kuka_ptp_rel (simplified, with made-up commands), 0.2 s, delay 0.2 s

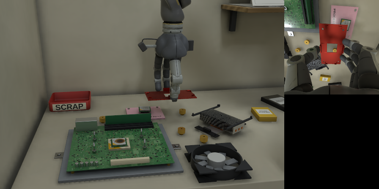R joints -21 39 -39 104 16 56 2, 595 -84 101, 1 0 -100, 64 -77 1, 75, tips 0 -49 176, 30 41 178, 0 50 178, -30 41 178. Torso joints 764. Base. Camera 202 707 398, 50 -80 -34, -85 -53 0

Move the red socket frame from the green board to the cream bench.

PTP_REL {A1 5.62, A2 1.25, A3 0.61, A4 -2.24, A5 -0.25, A6 1.00, A7 -4.60}
GRIP(60.4)
